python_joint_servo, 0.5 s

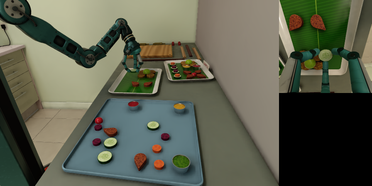R joints -24 39 85 -44 -112 -118, 553 134 65, 0 -1 -100, -51 86 -1, 39, tips 0 -27 152, 24 14 152, -24 14 152. Torso joints 585. Base. Camera 287 -838 427, 25 85 -46, 95 -32 -6
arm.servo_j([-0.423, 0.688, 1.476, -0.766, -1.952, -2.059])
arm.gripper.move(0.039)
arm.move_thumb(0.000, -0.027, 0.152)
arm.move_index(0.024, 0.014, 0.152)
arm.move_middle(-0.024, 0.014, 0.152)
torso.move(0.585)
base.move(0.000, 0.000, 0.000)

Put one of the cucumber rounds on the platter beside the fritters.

arm.servo_j([-0.566, 0.759, 1.253, -0.747, -1.889, -1.880])
arm.gripper.move(0.024)
arm.move_thumb(0.000, -0.022, 0.150)
arm.move_index(0.016, 0.010, 0.149)
arm.move_middle(-0.016, 0.010, 0.149)
